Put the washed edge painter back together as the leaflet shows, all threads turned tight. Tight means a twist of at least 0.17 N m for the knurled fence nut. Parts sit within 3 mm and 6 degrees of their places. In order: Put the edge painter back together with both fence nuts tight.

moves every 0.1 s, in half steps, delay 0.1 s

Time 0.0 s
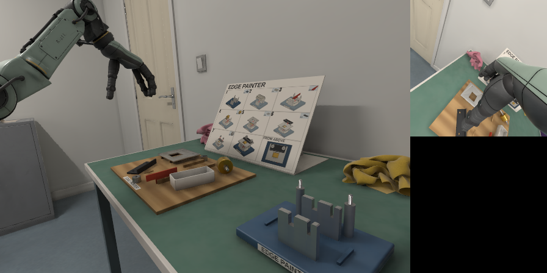C512 R437500450500600500571500571115t519487648i527625649m505626650r484626645e388497365

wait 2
Ri501500500m501500500r500488501
Ri502500500m502500500r500451492
Ri503500500m502500500r502430465
Rm502500500r503440438
Rr504472445
hold
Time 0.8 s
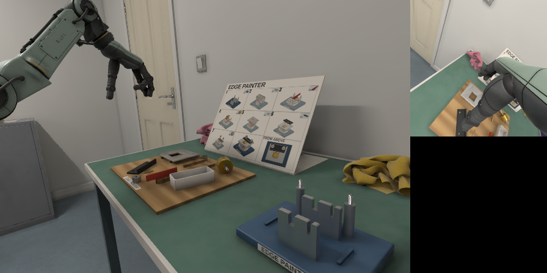C512 R437500450500600500571500571115t519487647i530625649m507626650r485554611e388497365

Rr500500491
Ri500499501
Rt500502501i500498501m500499500
Rt500506502i500496502m500497501r500500498
Rt500502501i500499500m500499500r500500499
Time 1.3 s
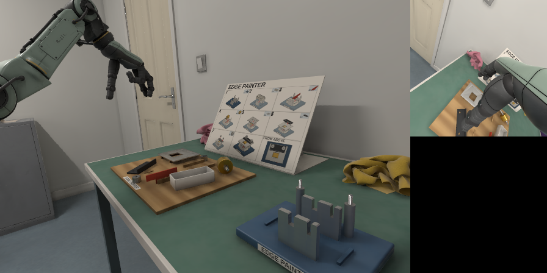C512 R437500450500600500571500571115t519487648i530624650m508626650r487548580e388497365

Ri500501500m500499500
Rt500498499r500500501
hold
Rt500499500
R507506494t500498500i500502500m500502500
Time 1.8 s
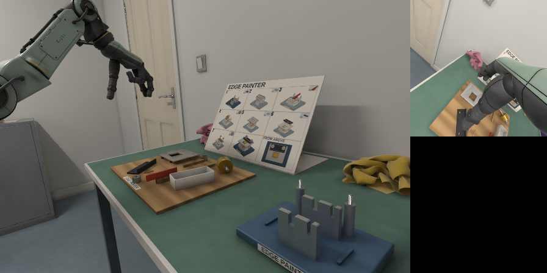C512 R437500450500600500571500571115t520489648i530623650m508624650r487548580e388497365

R518514482502502501500
R529524469506504507500
R540532457509508510500
R549540447512510511500
R556546440513510511500
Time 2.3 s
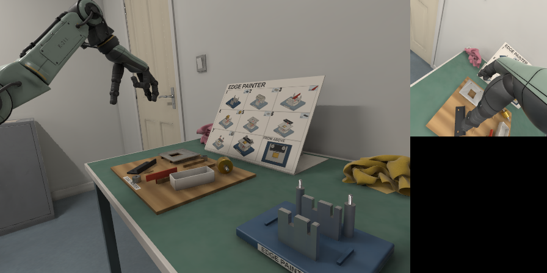C512 R442505443496600504573500568115t520487647i530624650m508625650r487548580e390500359

R559550436516512512500
R560550433516514512500
R559552431516512512500
R560552433516512512500
R558550434515512510500
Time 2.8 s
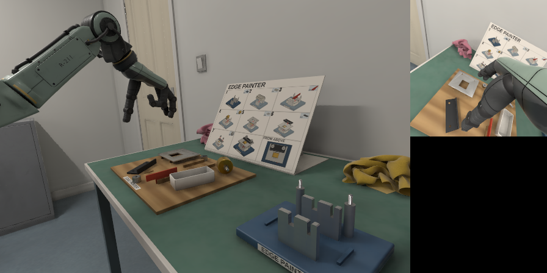C512 R458519426486597519580500560115t520487647i530624650m508626650r487548580e392508341

R558550434515512510500
R558552432515514510500
R559550431517514510500
R560552433517512510500
R561552435517512510500
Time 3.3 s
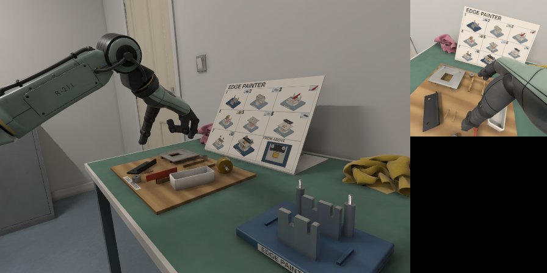C512 R474533408479591537587500550115t520487647i530624650m508626650r487548580e392512328

R554546441515512508500
R544538450514512506500
R535528463509510504500
R524522474505506503500
R515512485
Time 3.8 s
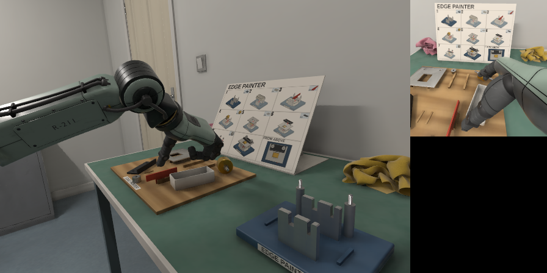C512 R487544393477583551591500541115t520487647i530624650m508626650r487548580e394512321

hold
hold
hold
R498500501502500499500
R500504500
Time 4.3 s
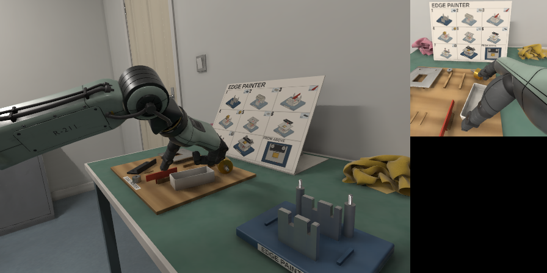C512 R489545392477582552592500540115t520487647i530624650m508626650r487548580e395512320

R501514502
R501526504
R501534502
R500534500
R500528500
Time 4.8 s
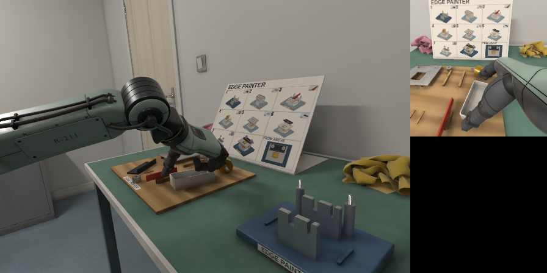C512 R489551392477582553592500540115t520487647i530624650m508626650r487548580e394512320

R498518501
R498508501
hold
hold
Rt500503501i501500500
Rt500509501i500497500m500496499
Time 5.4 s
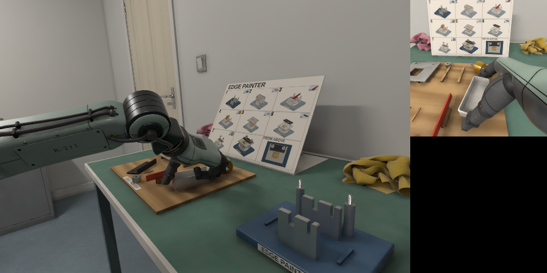C512 R489555392477582553592500540115t520487647i530624650m508626650r487548580e394512320

Rt500509501i500493500m500493500
R500500500t500503501i500498500m500490500
Rt500499500i500502499m500494500
Rt500505501i500501500m501500500
Rt500517502i500495501m500497500r500500498
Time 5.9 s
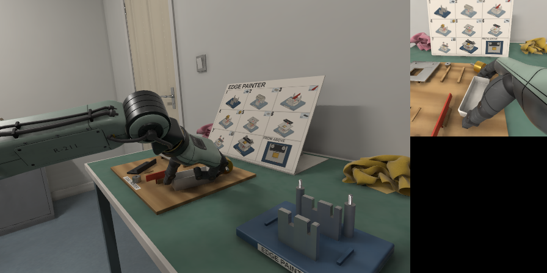C512 R489555392477582553592500540110t520490648i531621650m508619650r487548580e394512320

Rt500525502i499490502m500492500r500500496
Rt500526502i499488503m500486501
Rt500524502i499487503r500500496
Ri500486503m500484501r500500497
Rm500485500r500500497
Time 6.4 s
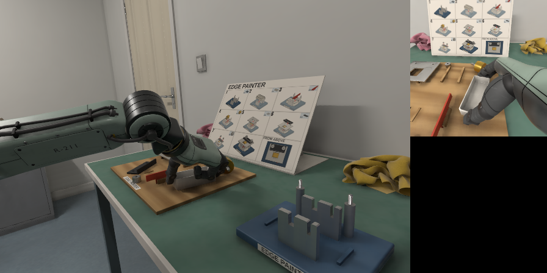C512 R489555392477582553592500540105t519496649i531621650m508620650r487548576e394512320

Rr500500497
hold
R500490500t501525502i499488502r500501497
R500472500
R501462498500506500500
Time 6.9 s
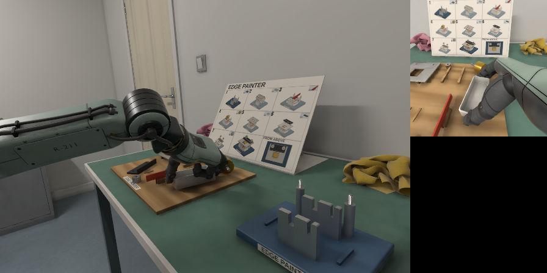C512 R489553392477582553592500540105t519496649i531620650m508619650r487549571e394512320

R502464493500518500500m499486500r500501498
R504468484500528500500
R509466473500532500500
R514468463498534501500t502525502r499502499
R521470457498536501500
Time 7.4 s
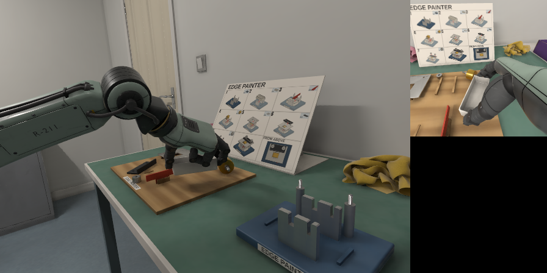C512 R491543387489582557598500519105t519496649i531620650m508619650r487550568e388514319

R525474449500538500500
R530476444499536498500
R534478438498536499500
R537482433498536501500
R542488430500536500500
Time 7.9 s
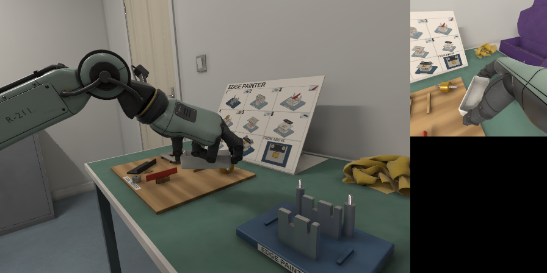C512 R500537372510582556599500483105t520496649i531620650m508619650r486552567e384515317

R548490428499538498500
R550494426499538498500t500525502
R551496425499536498500
R555500424499536498500
R561502422498538501500
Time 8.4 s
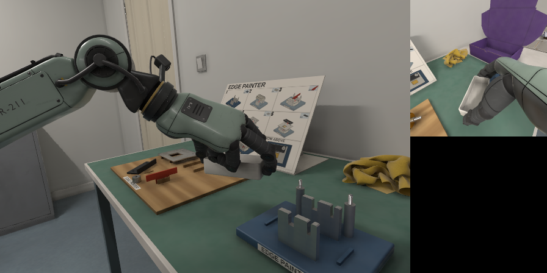C512 R513534351529581550587499451105t520496649i531620650m508619650r486552567e387514316

R564508424498538501500
R565510430499536498500
R556512440499534498500
R545510454499530498500
R531508468498522501500
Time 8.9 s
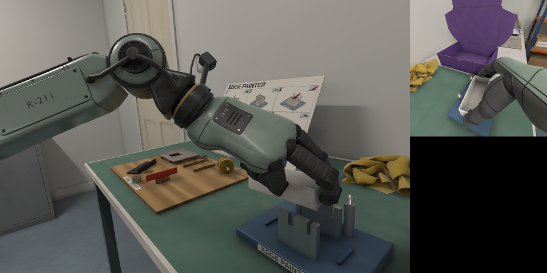C512 R530537332544581538566500425105t520496649i531620650m508619650r486552567e398511316

R518504482498514501500
R510502491498510499500
hold
Rt499525501m500486500
hold
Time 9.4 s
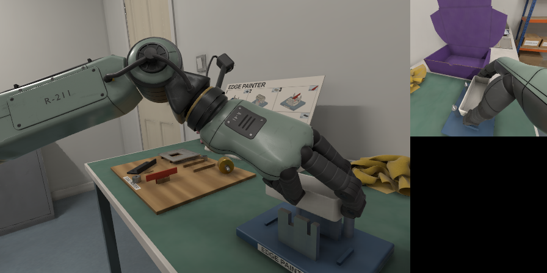C512 R534538328549581533558499418105t520496649i531620650m508619650r486552567e402509317

hold
R500502500
R499504502501498502500
R499506502
R500508500
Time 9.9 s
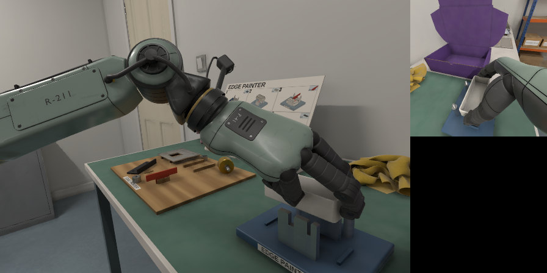C512 R534538328548581533558499419105t519496648i531620650m508619650r486552567e402509317

R500510500
R500512500
R500512500t501524502
R499510498
R500510500
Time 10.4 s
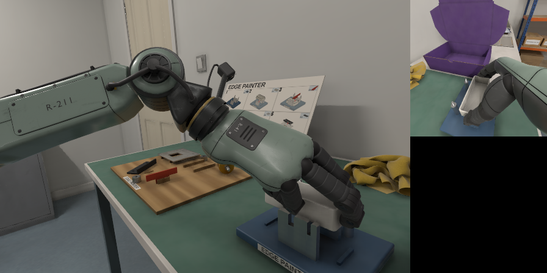C512 R534541328547581533558499419105t519496648i531620650m508619650r486552567e402509317

R498510501
R498510501
R500510500
R500512500
R500512500
